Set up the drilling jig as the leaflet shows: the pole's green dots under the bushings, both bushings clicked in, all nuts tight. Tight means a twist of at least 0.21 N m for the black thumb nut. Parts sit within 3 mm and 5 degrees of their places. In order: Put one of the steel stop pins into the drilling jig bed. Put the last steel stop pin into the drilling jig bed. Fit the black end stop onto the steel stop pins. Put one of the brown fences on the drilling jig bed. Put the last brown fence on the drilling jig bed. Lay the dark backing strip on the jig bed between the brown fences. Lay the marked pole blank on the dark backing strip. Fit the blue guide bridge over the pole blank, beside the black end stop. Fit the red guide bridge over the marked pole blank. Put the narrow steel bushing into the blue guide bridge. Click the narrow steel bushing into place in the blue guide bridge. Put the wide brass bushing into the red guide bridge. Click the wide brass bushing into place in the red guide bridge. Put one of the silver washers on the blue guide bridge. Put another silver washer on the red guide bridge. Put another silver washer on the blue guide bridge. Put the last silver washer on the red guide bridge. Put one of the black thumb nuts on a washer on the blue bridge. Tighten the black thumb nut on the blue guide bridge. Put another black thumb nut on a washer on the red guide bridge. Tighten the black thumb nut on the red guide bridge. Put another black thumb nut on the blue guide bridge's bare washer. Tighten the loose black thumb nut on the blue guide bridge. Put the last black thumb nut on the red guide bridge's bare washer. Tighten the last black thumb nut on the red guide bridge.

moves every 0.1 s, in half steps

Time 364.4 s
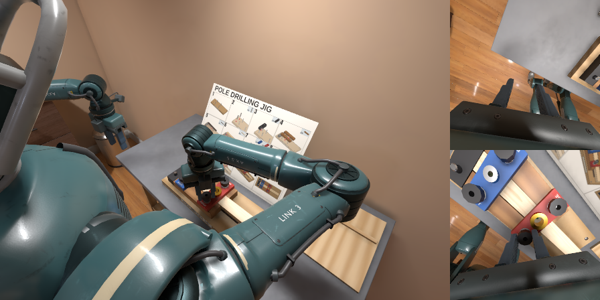C542 R483636349501600500598499520028e544576307 L403622397500600500588500452047e330565378

R498500500500608502500
R498500500502608500500e500504500
R498500500502608502500
R498500500502606502500
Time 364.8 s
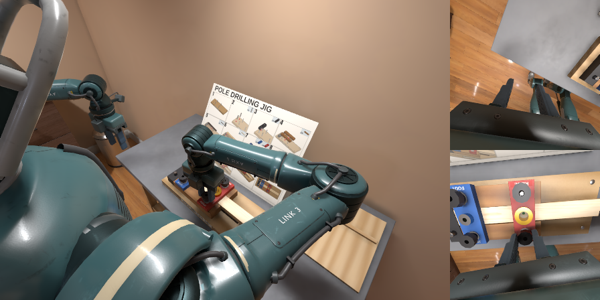C542 R484636349501600500575499433028e544578307 L403622397500600500588500452047e330565378

R496500499502606502500
R496500499502608502500
R496500501502608502500
R496500501504606503500
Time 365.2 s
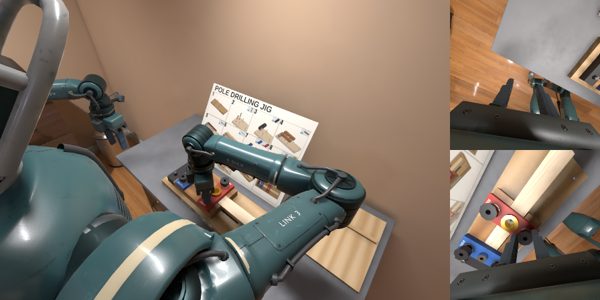C542 R484636349501600499512499401028e544581306 L403622397500600500588500452047e330565378

R496500501504606503500
R496500501504608501500
R495500503502608500500e500506500
R495500503502606500500
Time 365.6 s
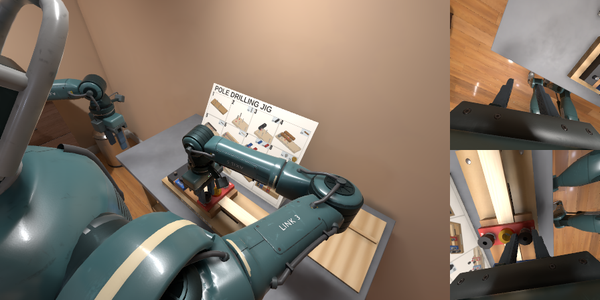C542 R484636349501600500436500424028e544583306 L403622397500600500588500452047e330565378

R497500504504608501500
R497500504504608501500
R497500504502608500500
R497500504502608500500
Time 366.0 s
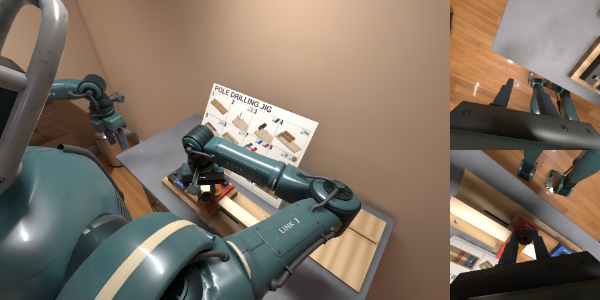C542 R483636349501600500400501495028e543586305 L403622397500600500588500452047e330565378

R497500504502608500500
R497498504502608500500
R499498504502606500500
R499498504504608501500
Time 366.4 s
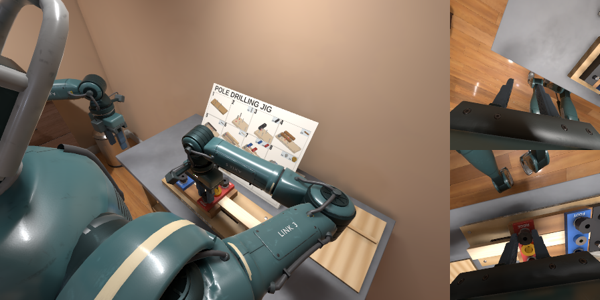C542 R483636349501600499436501577028e542590305 L403622397500600500588500452047e330565378

R499498504504608501500e498510498
R499498504502606502500
R499498504502608502500
R499498504502584500500
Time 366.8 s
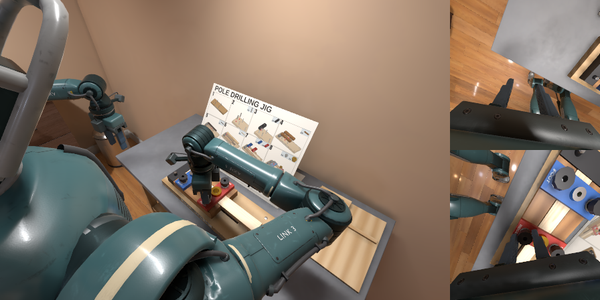C542 R483636349500600499503501600028e542593305 L403622397500600500588500452047e330565378

R499498504502540500500
hold
hold
R500498502502498500510
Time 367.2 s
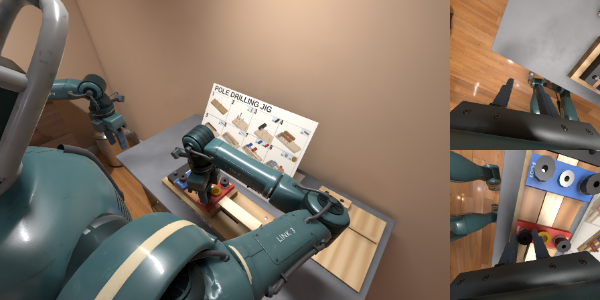C542 R483636349500600499531501595028e541594305 L403622397500600500588500452047e330565378

R500498502502498500507
hold
hold
R500500500500492500500
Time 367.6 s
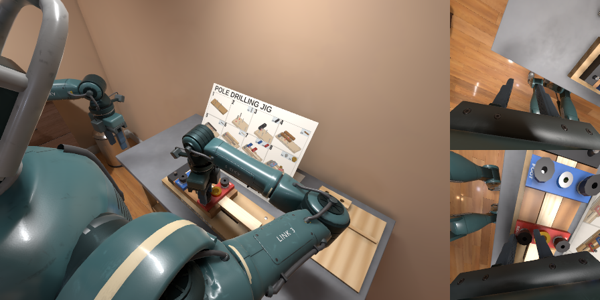C542 R483636349500600500530500595035e541594304 L403622397500600500588500452047e330565378

R500500500500454498500
R500500500500414498500
R500500500500396500500
R500502500500392500500
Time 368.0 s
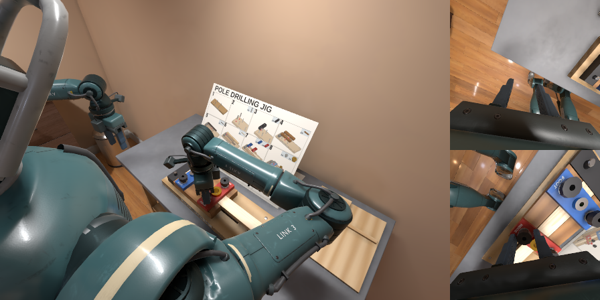C542 R483636349500600500476500597035e542592305 L403622397500600500588500452047e330565378

R500500500500392500500
R500500498500392498500
R500500500500392498500
R500500500498394500500
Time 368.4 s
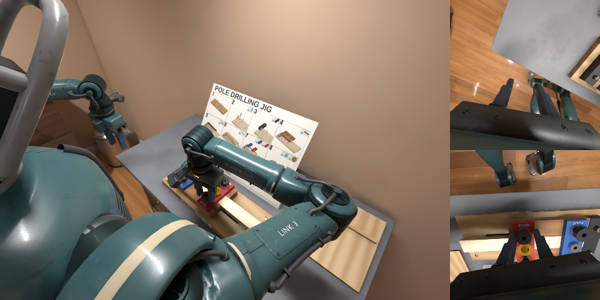C542 R483636349500600501412500548035e543588305 L403622397500600500588500452047e330565378

R502500500498392500500
R500500500500392500500
R500500500500394500500
R500500500500394498500
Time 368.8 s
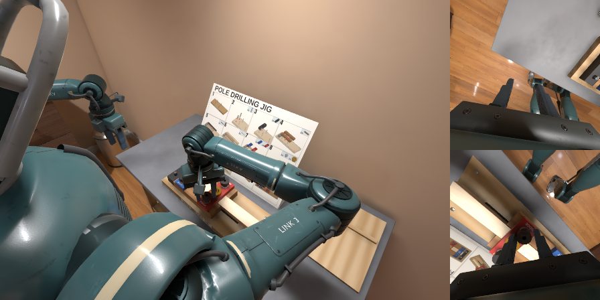C542 R483636349500600500405500468035e544585306 L403622397500600500588500452047e330565378

R500500500500394498500
R500500500500392500500e504482501
R500500500500392500500
R500500498498392500500
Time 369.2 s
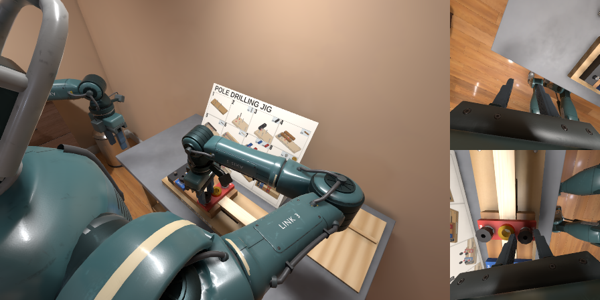C542 R483636349500600501450501414035e544582306 L403622397500600500588500452047e330565378

R500500500498392500500
R500500500500392500500
R500500500500392500500
R500500500500394498500
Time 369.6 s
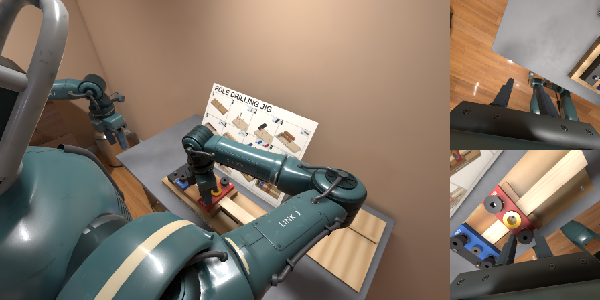C542 R483636349500600500539500408035e544580306 L403622397500600500588500452047e330565378

R500500500500392498500
R500500500498392500500
R500500500498392500500
R500500500500392500500
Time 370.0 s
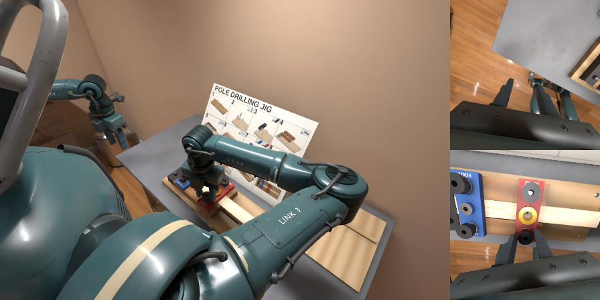C542 R483636349500600500594500466035e544578307 L403622397500600500588500452047e330565378

R500500500500392500500
R500500500500394498500e499482504
R500500500500392498500
R500500500498400500500
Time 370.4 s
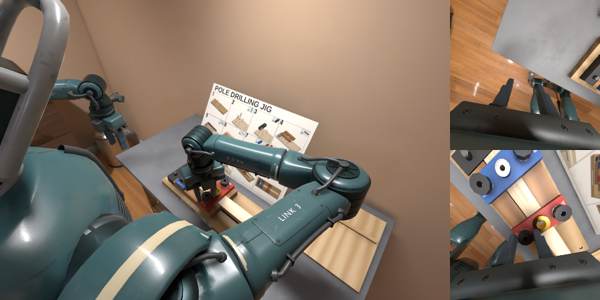C542 R483636349501600501589499547035e545575307 L403622397500600500588500452047e330566378

R500500500498438500500
hold
hold
hold
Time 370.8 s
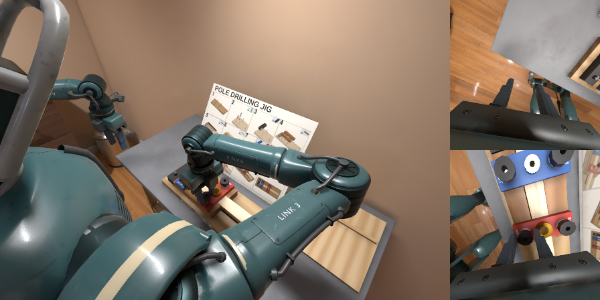C542 R483636349500600500573500569035e544574307 L403622397500600500588500452047e330565378

R500500500500500500465
hold
hold
hold
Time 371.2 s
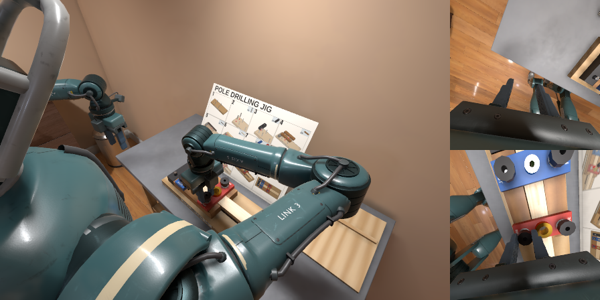C542 R483636349500600500573499569027e544574307 L403622397500600500588500452047e330565378

R500500498500524500500
R500500500500568500500
R500500500502598500500
R500500498502608500500
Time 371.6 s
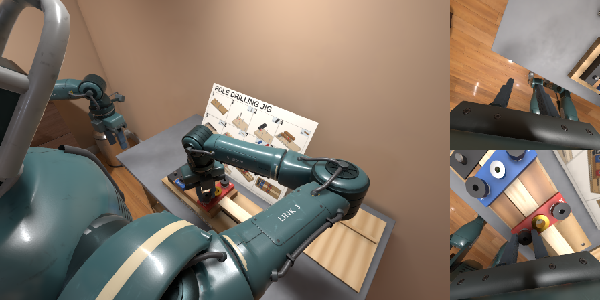C542 R483636349501600500598499521027e544575307 L403622397500600500588500452047e330565378

R500500498502608500500
R498500498502606500500
R498500500502608500500
R498500500502608502500
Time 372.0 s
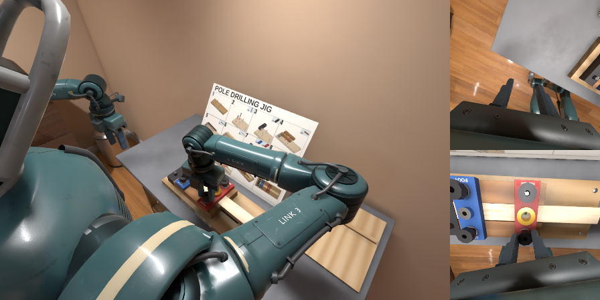C542 R483636349501600500587499451027e544578307 L403622397500600500588500452047e330565378

R498500500502608502500
R496500499502608502500
R496500499502606500500e500502500
R496500501502606500500
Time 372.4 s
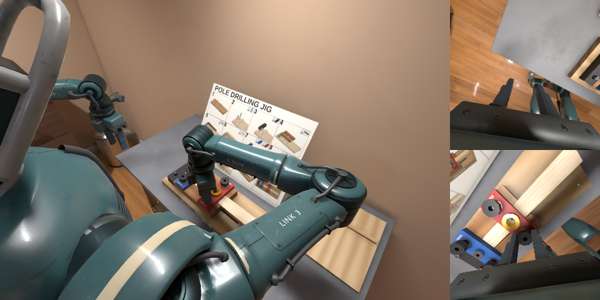C542 R484636349501600500513499401027e544580307 L403622397500600500588500452047e330565378

R496500501502606502500
R496500501504608503500
R496500501504608501500
R495500503504608501500
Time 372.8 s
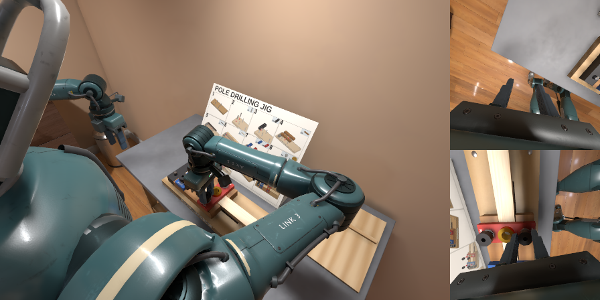C542 R484636349501600499444500417027e544582306 L403622397500600500588500452047e330565378

R495498503504608501500
R495498503504608501500
R497498504504606501500
R497498506504608501500
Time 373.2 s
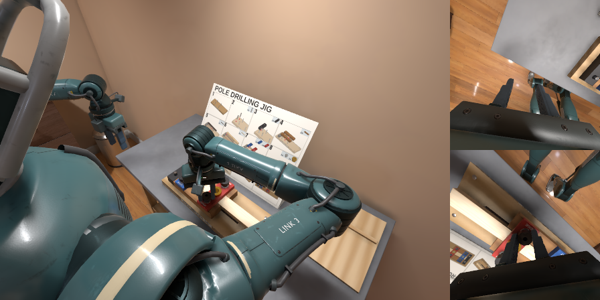C542 R483636349500600499400500495027e544586306 L403622397500600500588500452047e330565378

R497498506504608501500
R497498506504606499500
R499498506504608499500
R499498506502608500500
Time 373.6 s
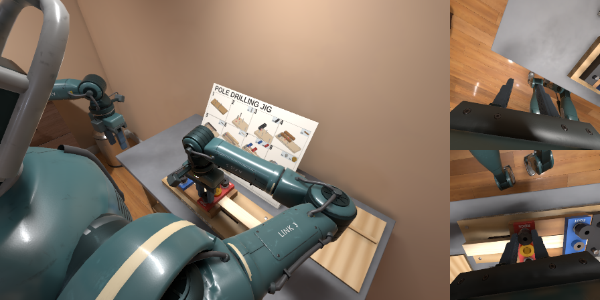C542 R483636349500600499422500562027e543589305 L403622397500600500588500452047e330565378

R499498504502608500500e496510499
R499498504502608500500
R499498504502608500500
R499498504502608500500
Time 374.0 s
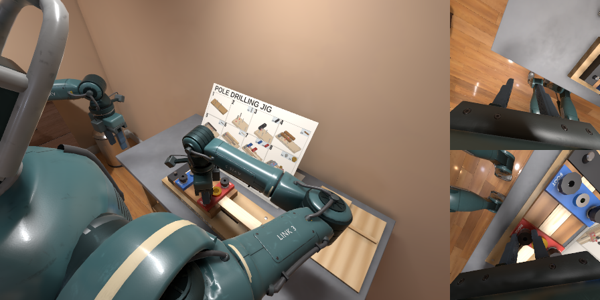C542 R483636349500600499503501600027e542593305 L403622397500600500588500452047e330565378

R499498504502584500500
R499498504502540500500
hold
hold
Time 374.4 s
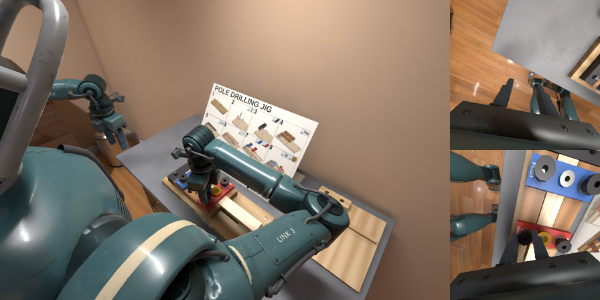C542 R483636349500600499531501595027e541595304 L403622397500600500588500452047e330565378

R500498502502498498510
R500498502502498498508
hold
R500500500
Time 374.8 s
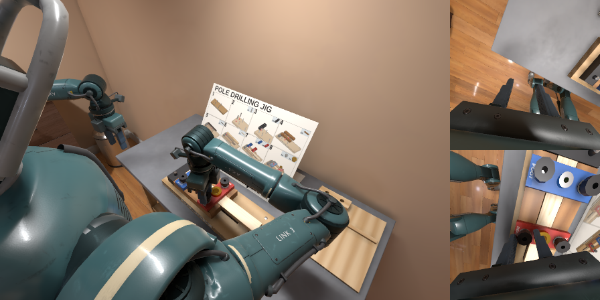C542 R483636349501600500530500595035e541594305 L403622397500600500588500452047e330565378

R500500500500492500500
R500500500500456500500
R500500500500418500500
R500500500500402500500
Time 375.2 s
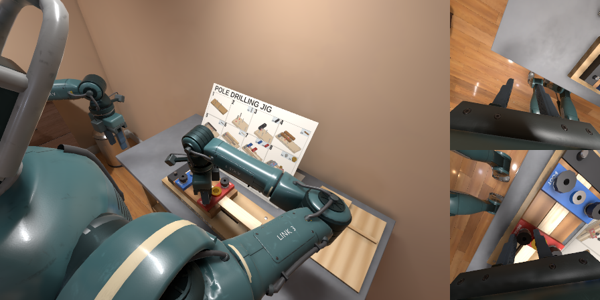C542 R483636349500600500498500600035e542593305 L403622397500600500588500452047e330565378

R500500498500400500500
R500500500500398498500
R500500500500398498500
R500500500498398500500
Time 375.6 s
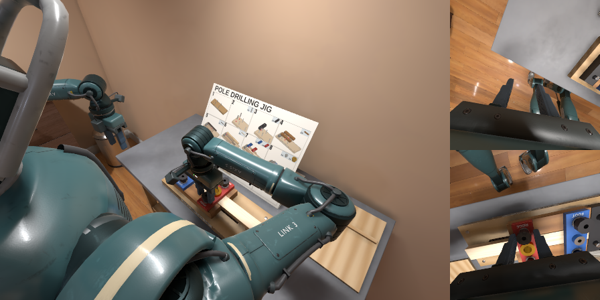C542 R483636349500600501422500562035e543590305 L403622397500600500588500452047e330565378

R502500500498398500500
R502500500500398500500
R500500500500400500500e504480503
R498500498500398498500
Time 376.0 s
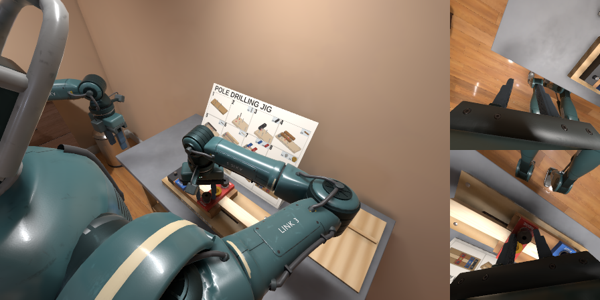C542 R483636349500600500401500489035e543586306 L403622397500600500588500452047e330565378

R500500500500398498500
R500500500500398500500
R500500500500398500500
R500500500500398500500
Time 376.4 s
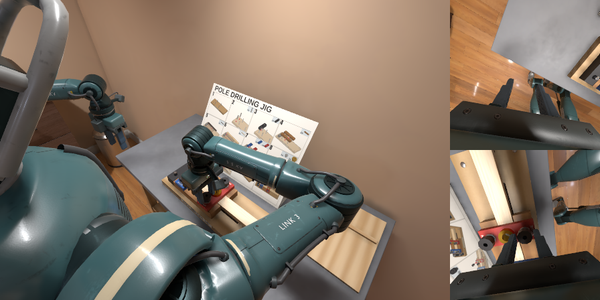C542 R483636349500600501437501422035e544583306 L403622397500600500588500452047e330565378

R500500500498398500500
R502500500498400500500
R500500500500400500500
R500500500500398500500
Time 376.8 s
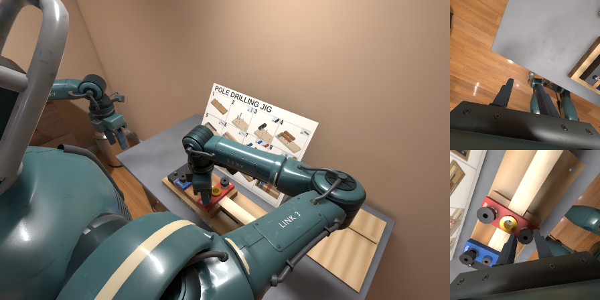C542 R483636349500600500510500400035e544581306 L403622397500600500588500452047e330565378

R500500500500398498500
R500500500500398498500
R500500500500406500500
R500500500498442500500
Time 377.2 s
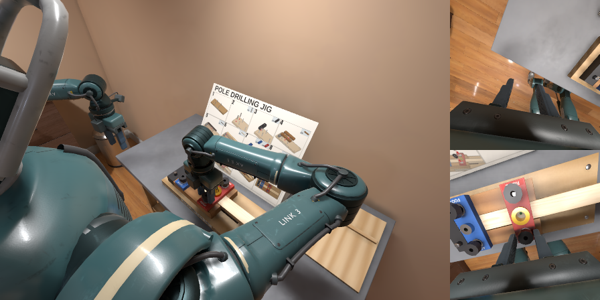C542 R483636349500600501573500431035e544579306 L403622397500600500588500452047e330565378

hold
R500500500500498500500
hold
R500500500500500500465
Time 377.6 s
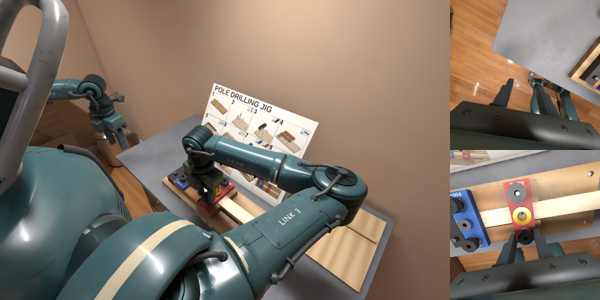C542 R483636349500600500575500434035e544579307 L403622397500600500588500452047e330565378

hold
hold
hold
R498500500502508500500
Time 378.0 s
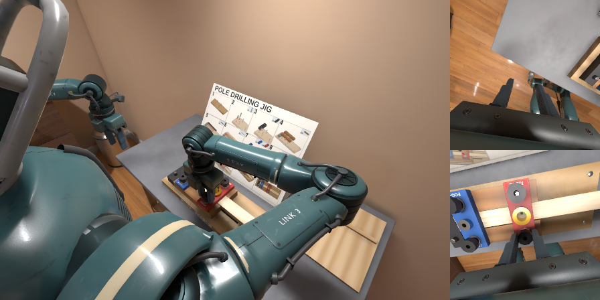C542 R483636349501600500575499433029e544579307 L403622397500600500588500452047e330565378

R498500500502544500500e500498500
R498500502500582502500
R498500502502598502500
R498500502502600502500
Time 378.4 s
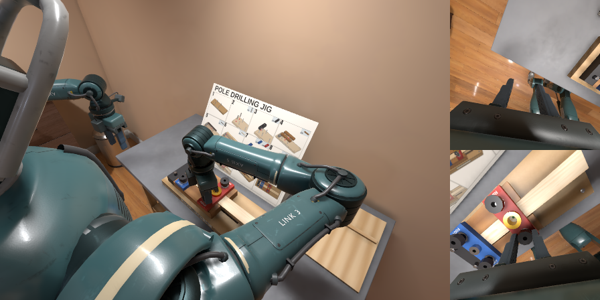C542 R483636349501600500523500403029e544579307 L403622397500600500588500452047e330565378

R498500502502602502500
R498500502502602502500
R498500502504602501500
R498500502504602501500
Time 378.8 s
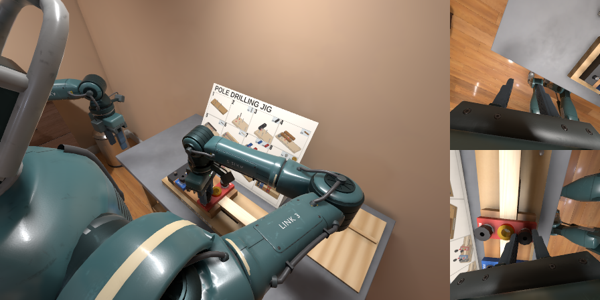C542 R483636349501600500448500414029e544582306 L403622397500600500588500452047e330565378

R498500502502602500500
R498500502502604500500
R497500504502602500500e500508498
R497500504504602501500
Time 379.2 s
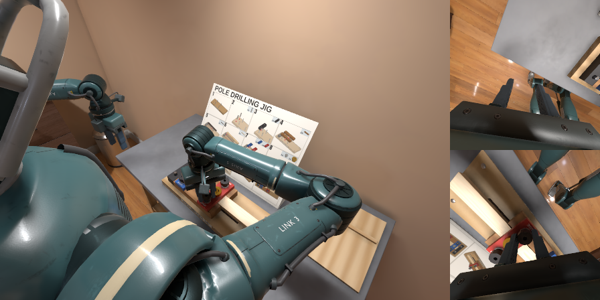C542 R483636349500600499403500476029e544585306 L403622397500600500588500452047e330565378

R497500504504602501500
R497500504502602500500
R497498504502604500500
R497498504502604500500
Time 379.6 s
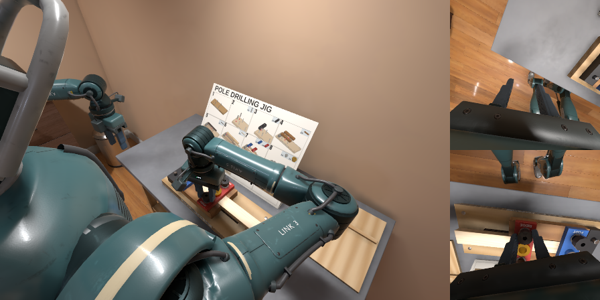C542 R483636349501600500414501551029e543588305 L403622397500600500588500452047e330565378

R498498502502604500500
R496500501502596502500
R496500501502560502500
hold
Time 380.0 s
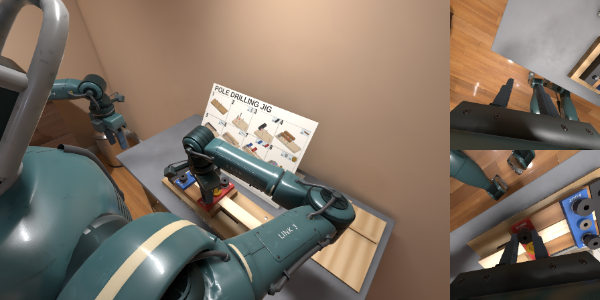C542 R484636349501600500453500588027e542591305 L403622397500600500588500452047e330565378

hold
hold
R496500501500526502500e500498502
R496500501500546502500
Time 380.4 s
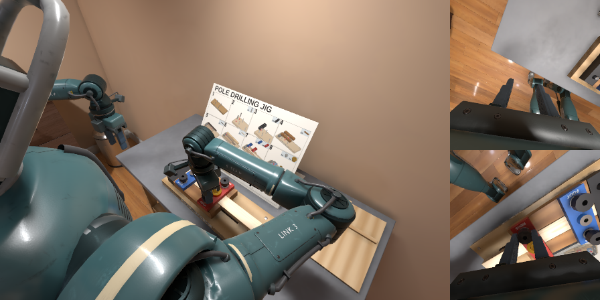C542 R484636349501600500463500593027e543591305 L403622397500600500588500452047e330565378

R496500501500536502500
hold
hold
R495500503502504500510
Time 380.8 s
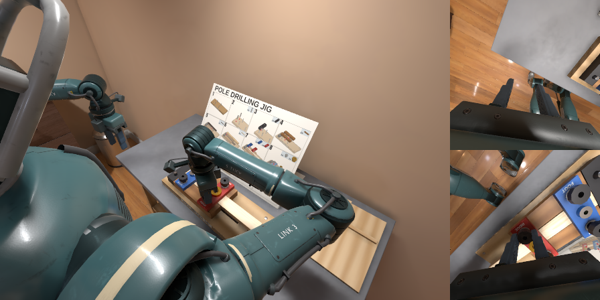C542 R484636349501600500472500596027e542591305 L403622397500600500588500452047e330565378

hold
R498500502
hold
hold
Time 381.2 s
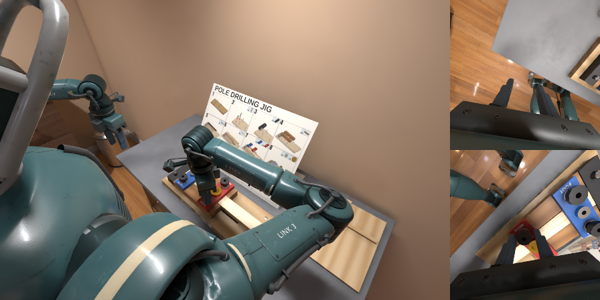C542 R483636349501600501473500596037e542591305 L403622397500600500588500452047e330565378

hold
hold
R500474498
R503448494500500500533e507466505
R510434477e521436495
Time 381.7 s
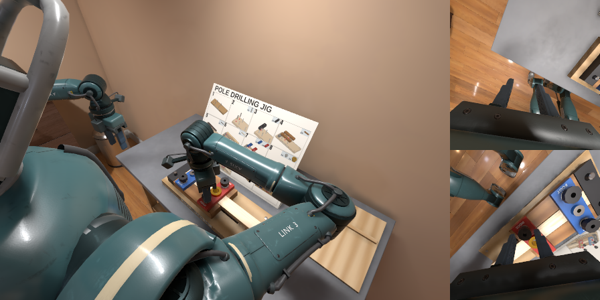C542 R483630349500600501473499596038e543588306 L403622397500600500588500452047e330565378

R519430454e532432475
R528434435e535446455
R532444424498500500500e537442441
R532448420e537444431
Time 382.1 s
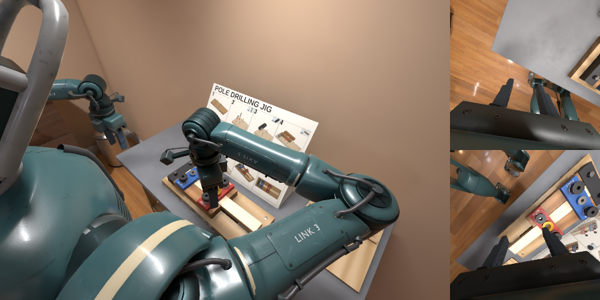C542 R489616336500600501473499596070e551574296 L403622397500600500588500452047e330565378

R530450424e529462431
R524460437
R519472454
R510486477
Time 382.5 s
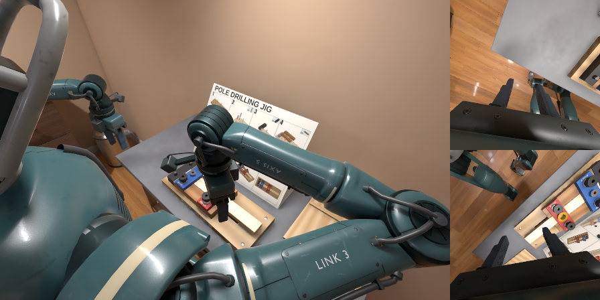C542 R494607322500600501473499596070e556568283 L403622397500600500588500452047e330565378

R503496492
hold
hold
hold
